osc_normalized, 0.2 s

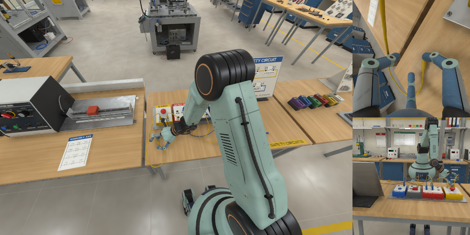R 361 278 46, 1 74 -67, 0 -67 -74, 55, tips 0 -36 147, 30 18 147, -31 18 147. Base. Camera 45 200 716, 58 -8 -81, -14 -99 0

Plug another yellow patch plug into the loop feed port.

[0.000, 0.000, 0.000, 0.000, 0.000, 0.000, 0.23, 0.000, 0.000, 0.000, 0.000, 0.000, 0.000, 0.000, 0.000, 0.000, 0.000, 0.000, 0.000]
